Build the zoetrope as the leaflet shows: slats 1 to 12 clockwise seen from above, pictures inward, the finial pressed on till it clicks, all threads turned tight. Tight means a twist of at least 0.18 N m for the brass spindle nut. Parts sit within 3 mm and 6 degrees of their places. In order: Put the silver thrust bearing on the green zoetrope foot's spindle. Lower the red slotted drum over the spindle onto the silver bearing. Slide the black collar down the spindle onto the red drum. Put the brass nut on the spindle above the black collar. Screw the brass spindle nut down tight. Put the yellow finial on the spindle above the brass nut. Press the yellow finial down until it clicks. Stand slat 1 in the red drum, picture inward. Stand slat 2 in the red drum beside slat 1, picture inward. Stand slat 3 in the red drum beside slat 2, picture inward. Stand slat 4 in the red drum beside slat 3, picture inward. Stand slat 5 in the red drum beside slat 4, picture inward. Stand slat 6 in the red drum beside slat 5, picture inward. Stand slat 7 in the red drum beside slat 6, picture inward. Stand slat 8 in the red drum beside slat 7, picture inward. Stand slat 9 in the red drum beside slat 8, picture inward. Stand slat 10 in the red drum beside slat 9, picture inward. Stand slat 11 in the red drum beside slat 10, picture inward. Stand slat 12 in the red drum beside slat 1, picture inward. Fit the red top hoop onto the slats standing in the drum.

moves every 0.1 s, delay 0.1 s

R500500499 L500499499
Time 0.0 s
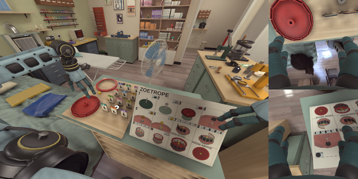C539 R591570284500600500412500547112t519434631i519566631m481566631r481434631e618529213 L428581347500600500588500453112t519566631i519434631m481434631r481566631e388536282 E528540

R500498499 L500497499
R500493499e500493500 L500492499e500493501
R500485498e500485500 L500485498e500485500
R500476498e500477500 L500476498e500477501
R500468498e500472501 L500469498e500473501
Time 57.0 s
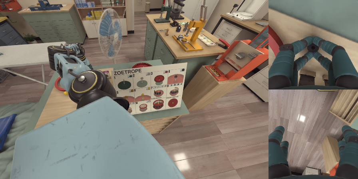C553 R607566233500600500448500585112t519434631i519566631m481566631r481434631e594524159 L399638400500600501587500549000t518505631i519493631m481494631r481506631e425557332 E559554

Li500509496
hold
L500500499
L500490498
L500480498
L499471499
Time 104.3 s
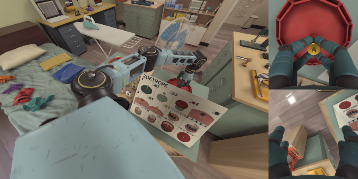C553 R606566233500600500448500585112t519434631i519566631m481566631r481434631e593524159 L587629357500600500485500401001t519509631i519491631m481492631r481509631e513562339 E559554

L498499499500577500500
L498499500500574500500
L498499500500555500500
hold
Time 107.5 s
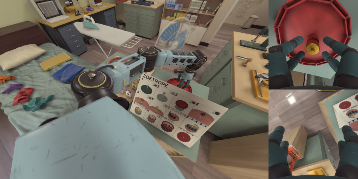C553 R606566233500600500448500585112t519434631i519566631m481566631r481434631e593523159 L587629357500600500512500599039t518528631i519472631m481473631r481527631e513562339 E559554

L498500499500426500500
L498500500500426500500
L498500500500426500500
L499499500500429500500
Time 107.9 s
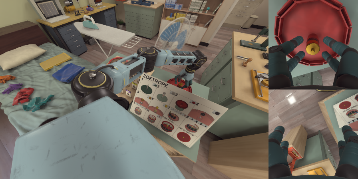C553 R606566233500600500448500585112t519434631i519566631m481566631r481434631e593523159 L587629357500600500439500579039t518528631i519472631m481473631r481527631e513563339 E559554

L501499504500447500500
L502498508
L503499511
L502499511
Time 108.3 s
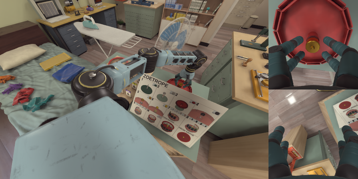C553 R606566233500600500448500585112t519434631i519566631m481566631r481434631e593523159 L588629359500600500406500535039t518528631i519472631m481473631r481527631e515563337 E559554

L501499508
L500499505
hold
L499499501
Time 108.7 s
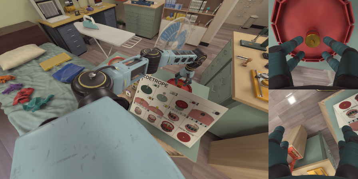C553 R606566233500600500448500585112t519434631i519566631m481566631r481434631e593523159 L589629361500600500406500534039t518528631i519472631m481473631r481527631e517563336 E559554

hold
hold
hold
Lt500495500i500505500m500505500r500495500
hold
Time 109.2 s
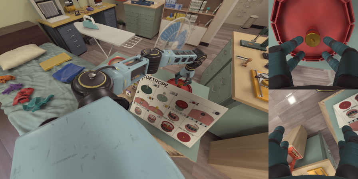C553 R606566233500600500448500585112t519434631i519566631m481566631r481434631e593523159 L589629362500600500406500534039t518527631i519473631m481473631r481527631e517563336 E559554

L499499498t500495500i500505500m500505500
Lt500495500i500505500m500505500r500495500
Lt500495500i500505500m500505500
Lt500495500i500505500m500505500r500496500
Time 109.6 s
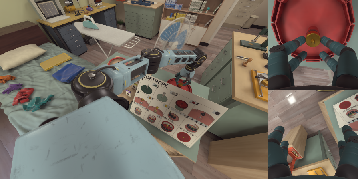C553 R606566233500600500448500585112t519434631i519566631m481566631r481434631e593523159 L589629361500600500406500534026t518521631i519478631m481479631r481521631e517563336 E559554

Lt501500500i500500499m500505500r500496500
Li500500499m500505500r500496500
Lt500501499m500505500r500496500
Lm500505500r500496500
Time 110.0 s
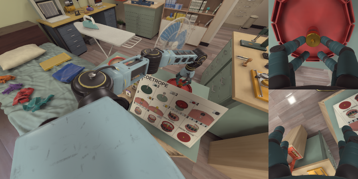C553 R606566233500600500448500585112t519434631i519566631m481566631r481434631e593523159 L589629361500600500406500534027t519521632i519478631m481485631r481517631e517563335 E559554

Lm500505500r500496500
Lm500505500r500496500
Lm500505500r500496500
Lm500505500r500496500
